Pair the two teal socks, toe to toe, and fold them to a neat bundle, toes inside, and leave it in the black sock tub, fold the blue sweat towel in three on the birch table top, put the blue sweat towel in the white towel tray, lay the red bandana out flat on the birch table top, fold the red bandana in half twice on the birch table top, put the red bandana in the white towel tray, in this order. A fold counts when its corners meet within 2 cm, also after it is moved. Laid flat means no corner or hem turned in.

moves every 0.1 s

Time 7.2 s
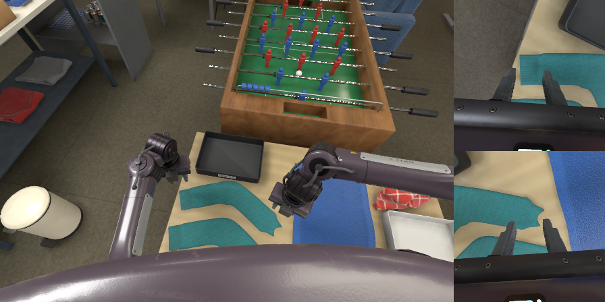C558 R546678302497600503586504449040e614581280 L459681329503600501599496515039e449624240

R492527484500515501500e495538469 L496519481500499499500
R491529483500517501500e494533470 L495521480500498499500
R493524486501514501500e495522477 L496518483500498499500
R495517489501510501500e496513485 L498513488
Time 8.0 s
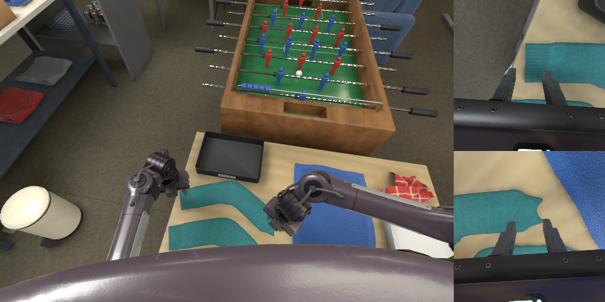C558 R543691296497600503570505429040e612596266 L458691321505600500598495517039e446625232

hold
hold
R500499498 L499499498
R499499498 L499499498
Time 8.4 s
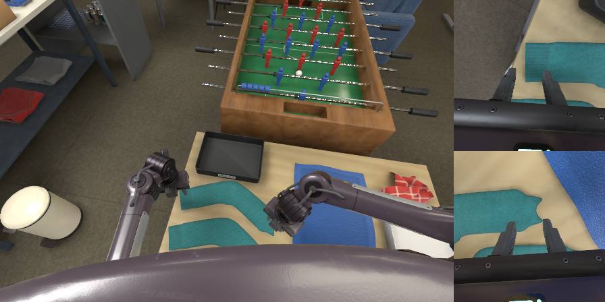C558 R543691295497600503570505429040e612596266 L458691321505600500598495517039e447625232

L499499498
hold
hold
hold
R500504499 L500504499
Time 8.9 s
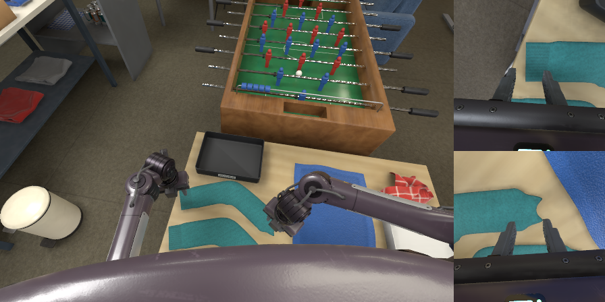C558 R542691295497600504571505429040e612596266 L458691321505600501598495517039e447625232

R500510499e498506493 L500510499
R501516498e496509489 L501516499
R501520498e496508492 L502520499
R500520499 L501521499
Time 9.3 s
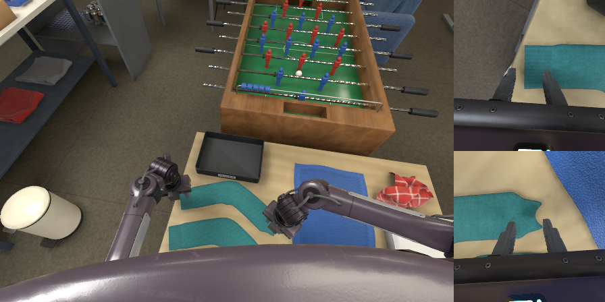C558 R543699295497600503571505429040e610599263 L458699321505600500598495517039e444625234

R500518499 L500518499
R500514499 L500513500
R499510498 L500510499
R500505499 L500506498
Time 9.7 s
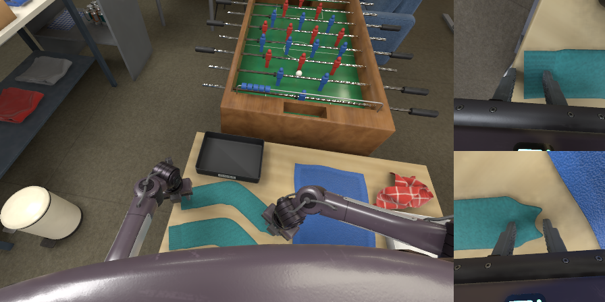C558 R543704295497600503571505429040e609601262 L459704321505600500598495517039e442625235

R499501499500500500491 L500502499501500499491
R498502501 L501502499
R497501502500500500482 L503502499500500500482
R496501503 L505502499
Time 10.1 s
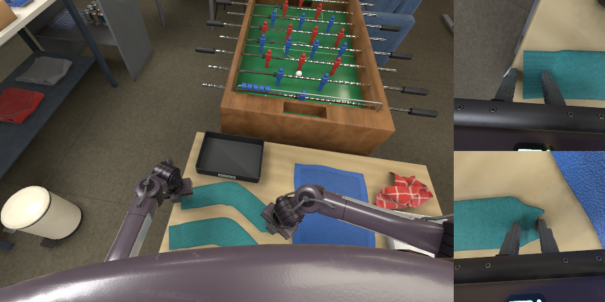C558 R542704296497600504571505429022e608602263 L459704322505600501598495517028e442625236

R497502502500500500490 L506502500500500499477
R498502502500500500490 L503502499
R498502502500500500492 L502502499500500500493
R498502502500500500494 L503502499500500500493
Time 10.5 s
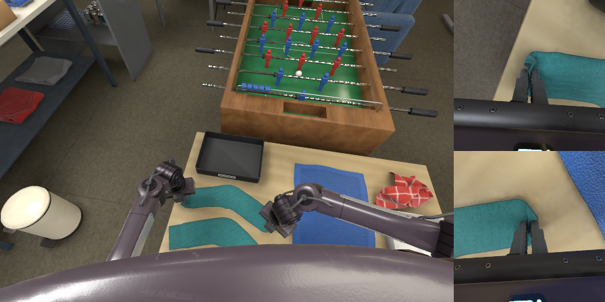C558 R541704297496600504571506430003e607602263 L461704322506600502598494517003e443625236

R498502501 L502502499
hold
hold
L501502498
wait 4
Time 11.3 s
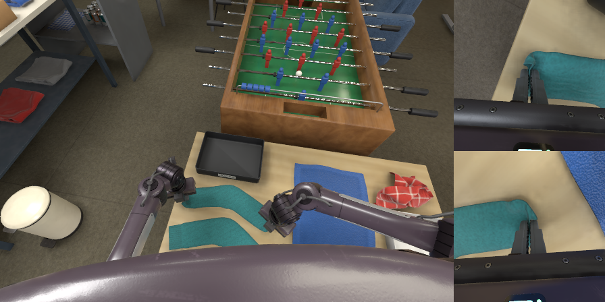C558 R541704298496600504571505430003e607603264 L462704322505600502598494517003e443625236

R499497498 L500498496
R499492495 L500492494
R498484492e503502490 L500483491500500500495
R497478490e502503486 L500478488
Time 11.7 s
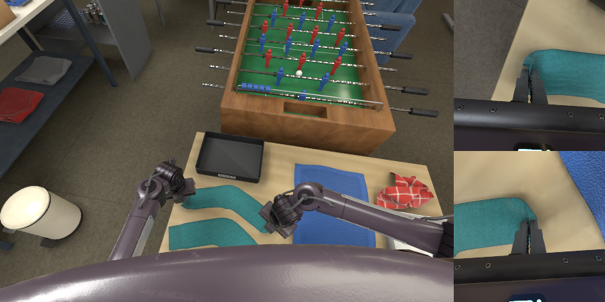C558 R540700295496600503571505430003e608602260 L462700319505600501598495517003e444625232

R496481490e501502489 L500481489
R497487494e499502493 L499487493
R498493497 L499494497
R499498500
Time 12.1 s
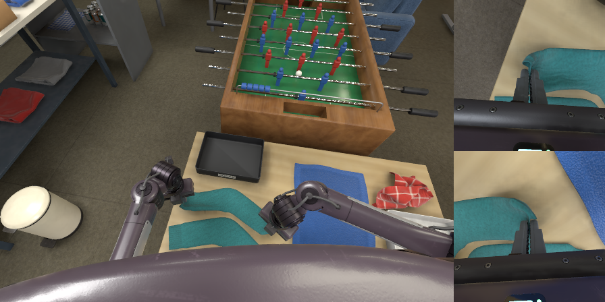C558 R539694293496600504571505429003e608603258 L462695317505600501598494517002e445625229

hold
hold
hold
hold
